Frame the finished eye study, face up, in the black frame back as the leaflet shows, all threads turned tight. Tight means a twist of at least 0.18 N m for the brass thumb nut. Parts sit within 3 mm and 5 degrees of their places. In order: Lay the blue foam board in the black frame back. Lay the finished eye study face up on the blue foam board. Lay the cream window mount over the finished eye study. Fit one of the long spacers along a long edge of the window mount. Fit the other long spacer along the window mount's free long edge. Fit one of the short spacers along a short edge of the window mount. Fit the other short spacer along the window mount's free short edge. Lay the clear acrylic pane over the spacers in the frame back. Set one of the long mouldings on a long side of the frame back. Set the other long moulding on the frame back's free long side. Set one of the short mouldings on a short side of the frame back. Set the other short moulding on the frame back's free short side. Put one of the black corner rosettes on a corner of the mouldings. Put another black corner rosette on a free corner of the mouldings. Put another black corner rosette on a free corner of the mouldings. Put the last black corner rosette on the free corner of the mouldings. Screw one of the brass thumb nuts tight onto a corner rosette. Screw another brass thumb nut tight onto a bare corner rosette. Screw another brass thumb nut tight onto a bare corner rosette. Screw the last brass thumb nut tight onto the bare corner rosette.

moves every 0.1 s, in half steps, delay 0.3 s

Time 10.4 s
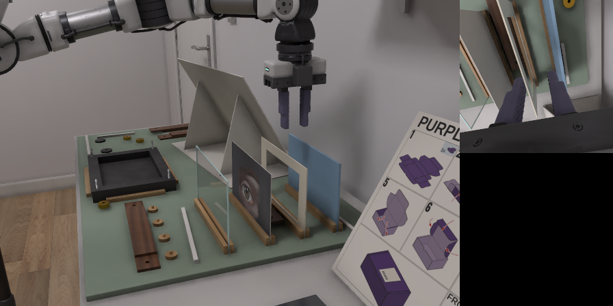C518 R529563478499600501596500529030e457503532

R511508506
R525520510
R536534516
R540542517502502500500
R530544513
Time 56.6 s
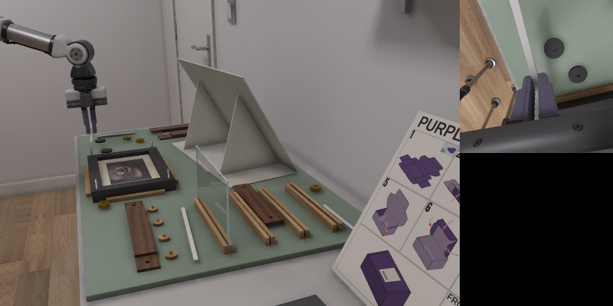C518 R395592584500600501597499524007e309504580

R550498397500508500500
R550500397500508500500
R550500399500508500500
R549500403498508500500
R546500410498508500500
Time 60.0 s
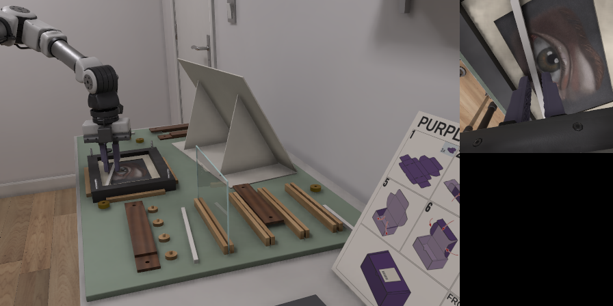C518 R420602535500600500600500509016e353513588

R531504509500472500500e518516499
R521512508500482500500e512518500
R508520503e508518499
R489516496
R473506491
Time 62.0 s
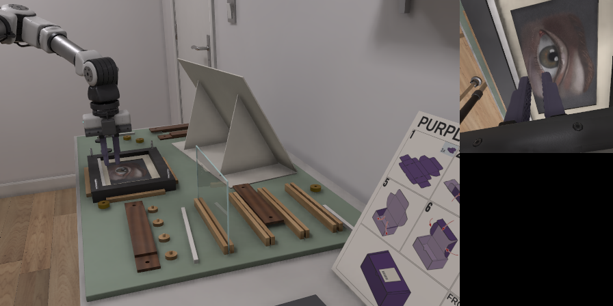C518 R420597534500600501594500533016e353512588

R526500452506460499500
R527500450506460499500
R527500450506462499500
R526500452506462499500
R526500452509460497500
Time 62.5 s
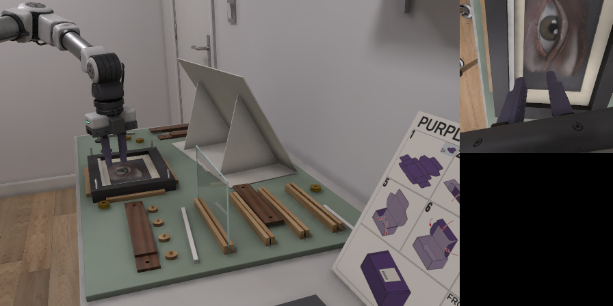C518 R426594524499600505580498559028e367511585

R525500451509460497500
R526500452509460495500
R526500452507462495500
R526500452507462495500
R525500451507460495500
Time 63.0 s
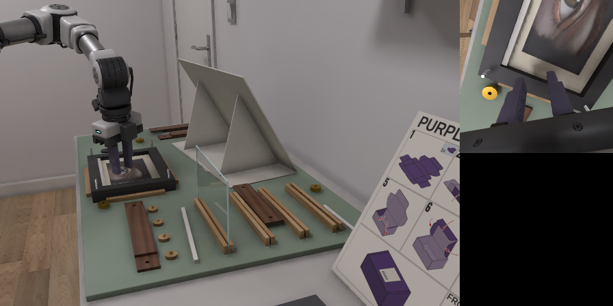C518 R433595511497599512555492583028e385513578

R525498451507460495500
R526498452507462495500e554514454
R526500452509462493500
R526500452509462493500
R526498452507462493500
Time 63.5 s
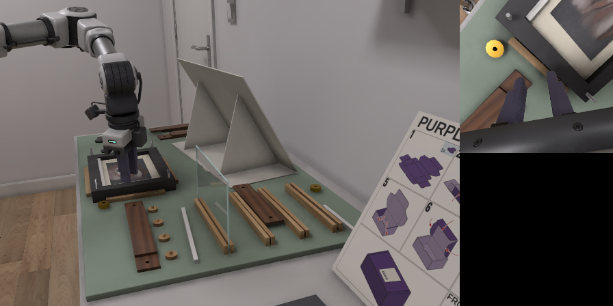C518 R439594499496598517523484596028e401514568

R527500450507462493500
R526500452510462491500
R526500452510462491500
R525500451508462491500
R525500451508462489500
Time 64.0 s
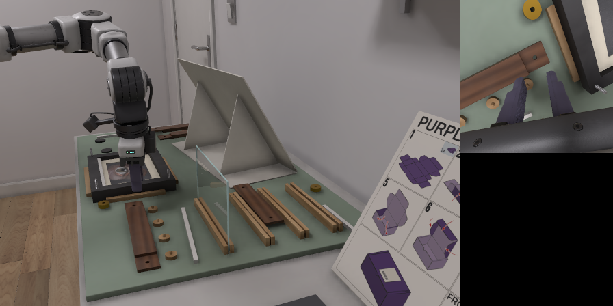C518 R446594487495597523489476597028e414517555

R526500452508462489500
R526500452510462490500
R526500452510464490500
R526498452508464489500
R526498452508464487500e524512441
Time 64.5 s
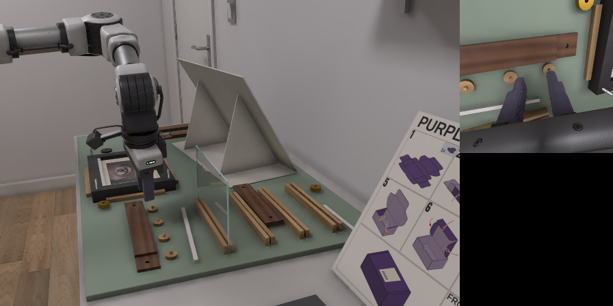C518 R453594474494595529455471585028e424518540

R526500452508464487500
R525500451510464488500
R525500451510462488500
R527498450509464485500
R527500450509464485500
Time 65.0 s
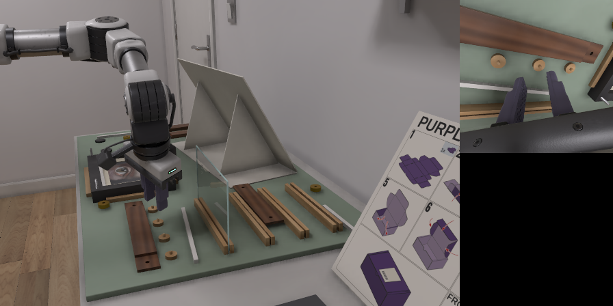C518 R460594462493593535428471563028e430520524

R526500452509464485500
R526500452511464486500
R526500452509466485500
R526500454509466485500
R529502460509466483500
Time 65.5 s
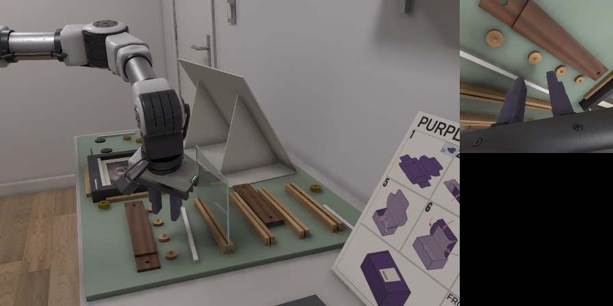C518 R467594449492591540409477533028e434521507

R534506465511466484500e495492422
R539512472511466484500e491496423
R542512479509466481500
R539514488509470483500
R533514496506476487500
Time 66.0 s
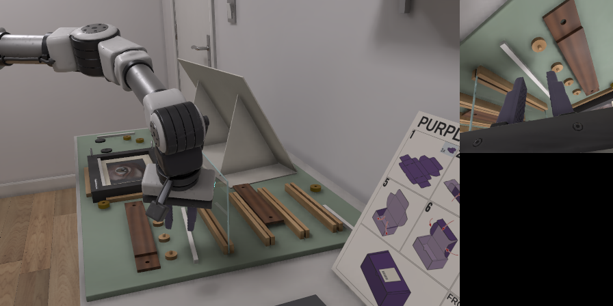C518 R474595439490588546401488502028e434522488

R519510497503488492500
R508504499
hold
R500500500500500500500
hold
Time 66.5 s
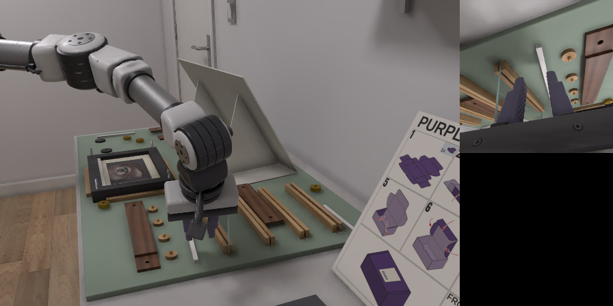C518 R482598437490586549402499481028e431525474

hold
R492512499
R484524497
R484536497
R490536498
R494534499
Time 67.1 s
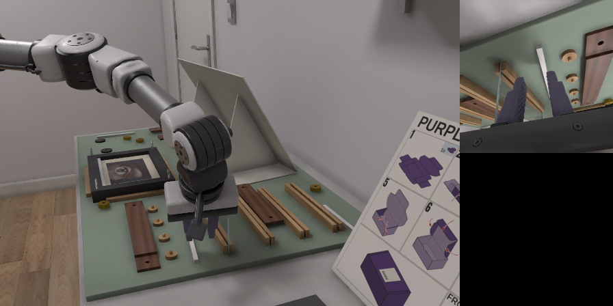C518 R482599437490586549402500481028e431525474

R498524500
R500514500502500500500
R500506500
hold
R500500502500500500472
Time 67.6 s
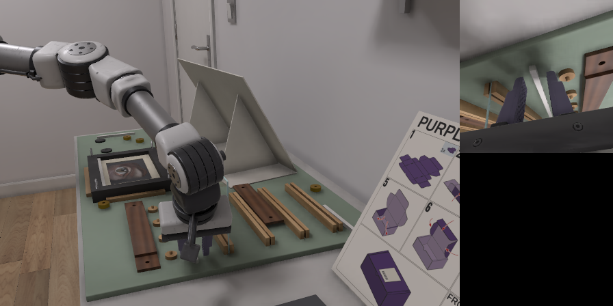C518 R479607436490586549402499481028e431529474

hold
hold
hold
hold
hold
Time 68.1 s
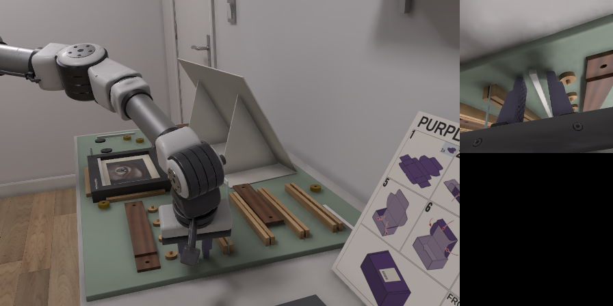C518 R479608436490586550402499481028e430530473

hold
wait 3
R500484500
R500468500
R500448502
R495438507
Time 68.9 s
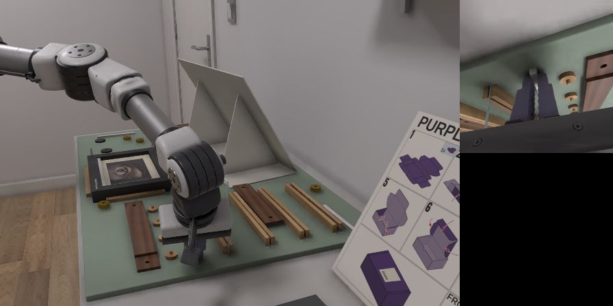C518 R479608436490586550402499481007e430530473

R484424524
R472422546500502500500e514422573
R464438571e507404588
R459458588500502502500e500414597
R456478602500502502500
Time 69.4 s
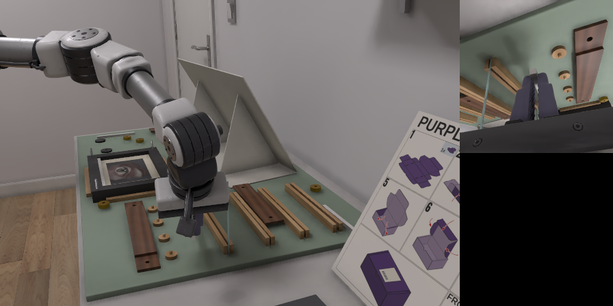C518 R478595438490586550402500482007e432522480

R457488608502504502500
R457492610
R457494610500502502500
R457496610500502502500
R457498608e462474603
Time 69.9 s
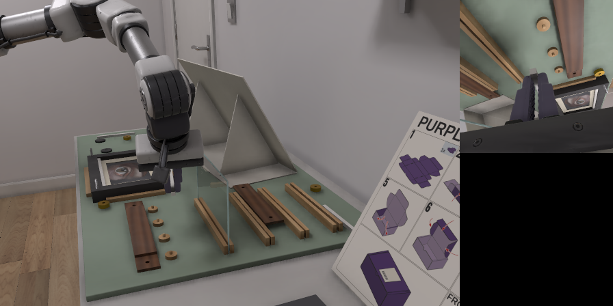C518 R468584460492586550401500485007e432503506

R456504606502502500500e461490599
R452508605500504500500
R450516605
R450518603502502500500
R451520599502502500500
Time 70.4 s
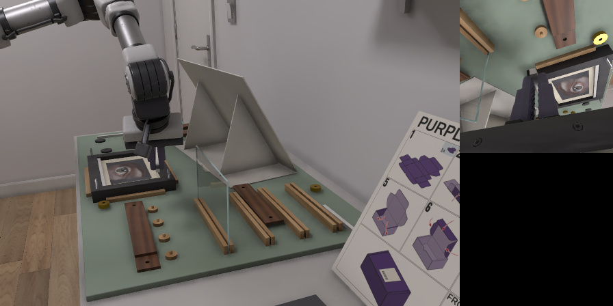C518 R456583488493586550401500487007e424496532

R454520592502504502500e444504576
R464516569e454524565
R476512545e468522545
R488504520
R497500506
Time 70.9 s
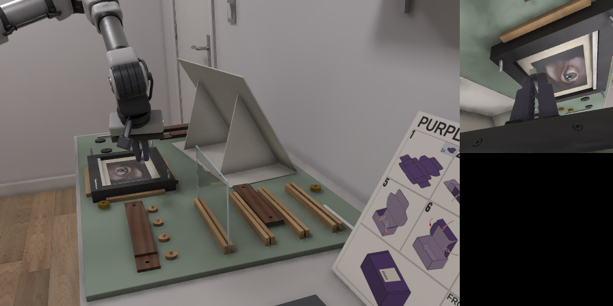C518 R444588514494586550401499490007e410493553

hold
hold
R500512500
R500524500
R500540498498500498500
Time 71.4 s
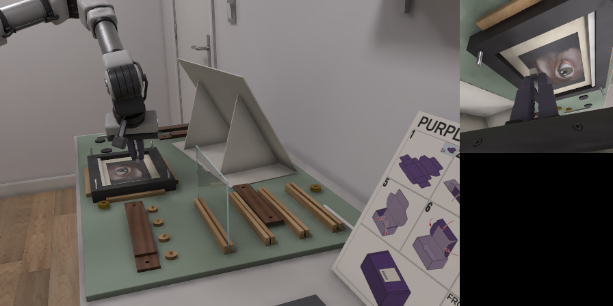C518 R440589519494586551400499490007e406496559

R502548498
R502546500
R502538500
R500528500
R500520500
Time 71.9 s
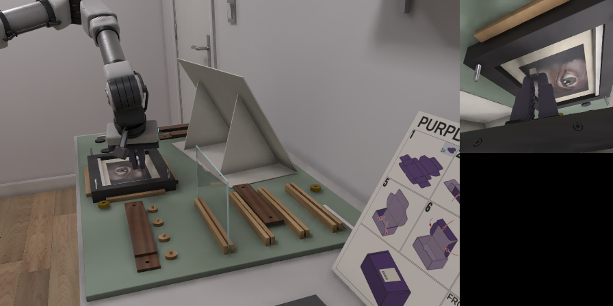C518 R440596519495587550400500490007e408500559

R500510500
hold
hold
R500502500500502500510
hold
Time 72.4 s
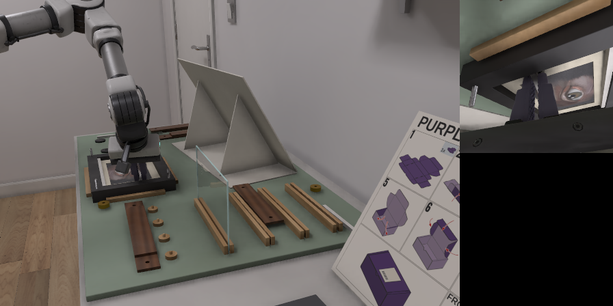C518 R441603519495586550400500490007e409505558

hold
hold
hold
hold
R500494500
R500482500
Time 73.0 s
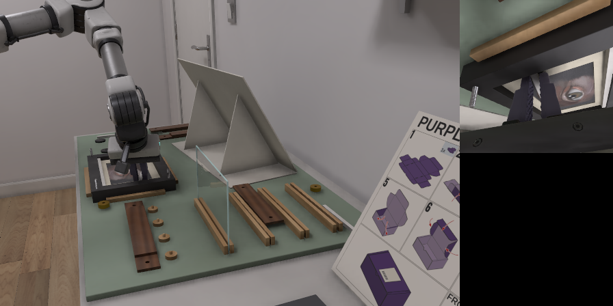C518 R441603519495586550400500491016e409505558

R494478511492496499500
R487488530479492494500
R480500545467488490500
R477504551463486490500
R477504549463486492500
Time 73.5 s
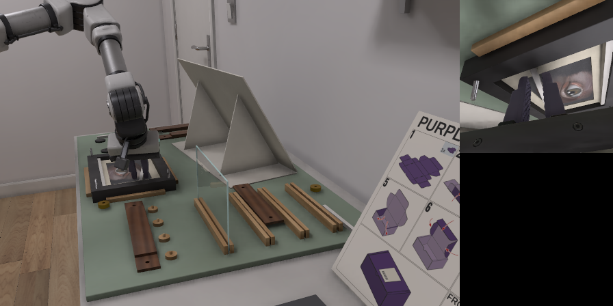C518 R440601520495587548400500490017e408503560

R477504549463486494500
R479502549465484494500
R479502549465484494500
R483508538470488495500
R490518521
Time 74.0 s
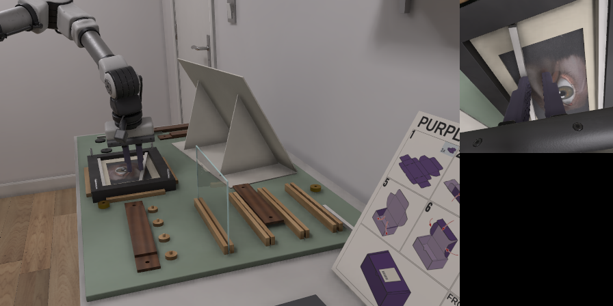C518 R435601531498598519402502478017e381503579

R503518507
R519512505
R531502509
R535500510
R531500509
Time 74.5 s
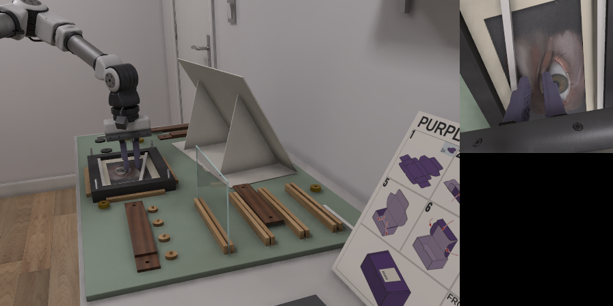C518 R432604539501600500405501470017e363508585

R521500506
R511500504
R506500503
R502500502500500500500
hold
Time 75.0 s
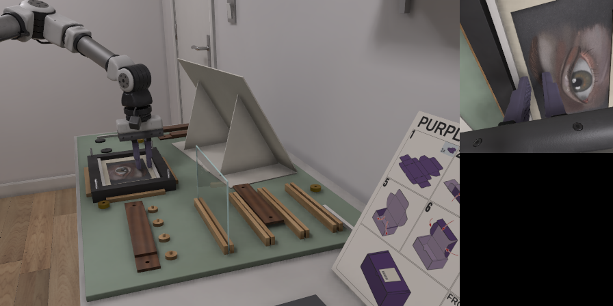C518 R439604541500600500405500470017e368510584

hold
R496494499500500500500
R490484500
R487468504500502500500
R488458510500506500511
R487462526500516500500
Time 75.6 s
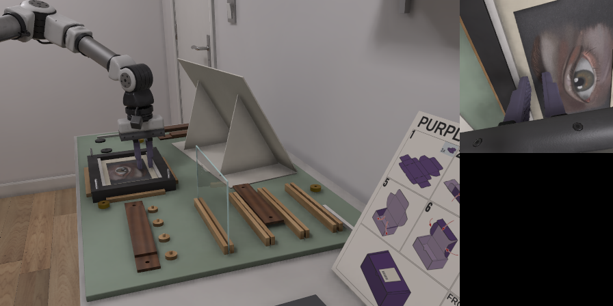C518 R439604541500600500405500470017e368510584

R482474546500524500500
R477488563500530500500
R473498573500536500500
R470504578500540500500
R470506578500540500500
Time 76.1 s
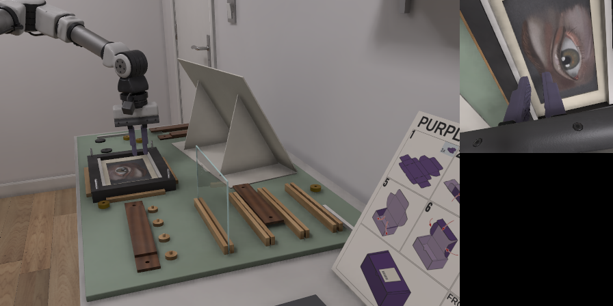C518 R436596547500600500402500480017e361504585

R470504578500540500500
R470504578502540500500
R470504580502540500500
R470504580500540500500
R470504580500540500500
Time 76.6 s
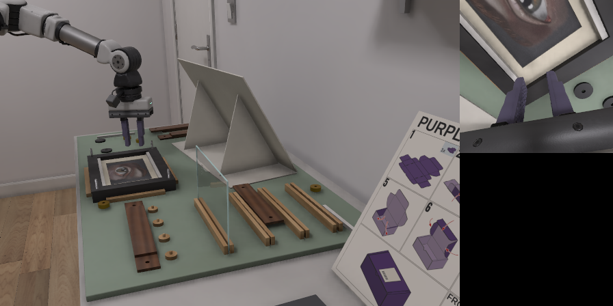C518 R429596566500600499401500513028e347504587

R470504578500540500500
R472504578502540500500
R472504578502540500500
R470504578500540500500
R470504578500540500500
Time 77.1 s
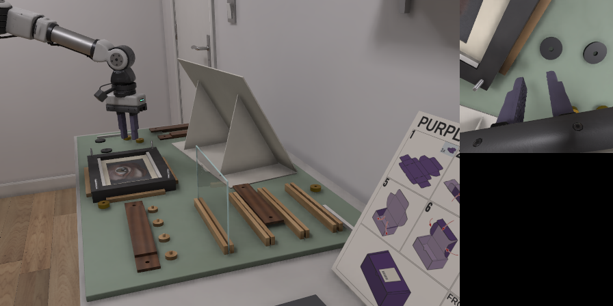C518 R421597586500600499412500547028e337506587

R470504578500540500500
R470504578500540500500
R470504578500540500500
R472504578502542500500
R472504578502542500500
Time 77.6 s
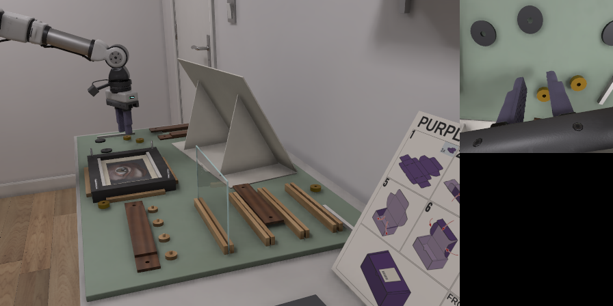C518 R413598606500600499433500575028e331509587

R473504577500538500500
R477502561500530500500
R484502544502522500500
R492500523502512500500
R497500508
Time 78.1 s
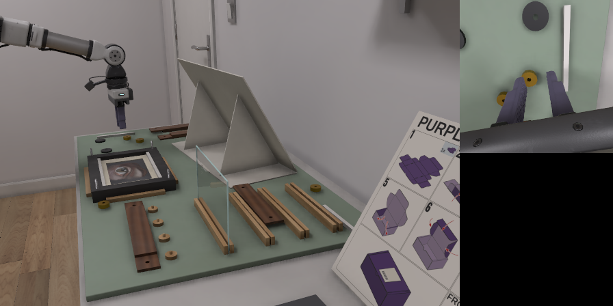C518 R406599626500600499463501593028e330514587

hold
hold
R497512508
R493526515500502498500
R494536513
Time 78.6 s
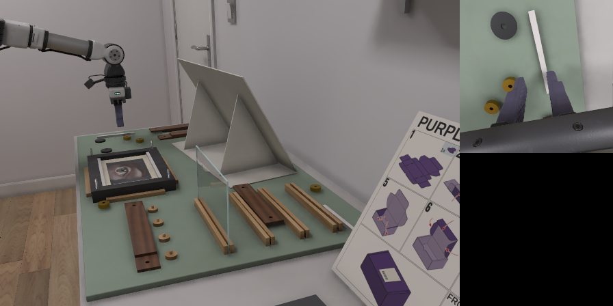C518 R404599632499600499473500596028e331515587

R496536510
R497532504
R500524502
R500514502
hold
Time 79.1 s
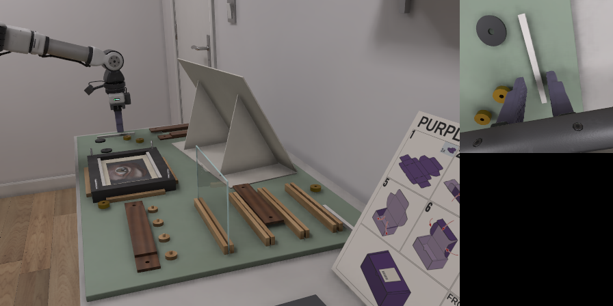C518 R403606634500600499474501597028e331519587

hold
R500500498500500500472
hold
R500500500
hold
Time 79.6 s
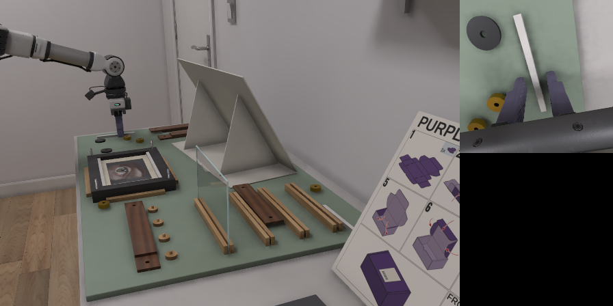C518 R402609635500600500474500597028e332521588

hold
hold
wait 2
R500486500
R500470498
R501456492
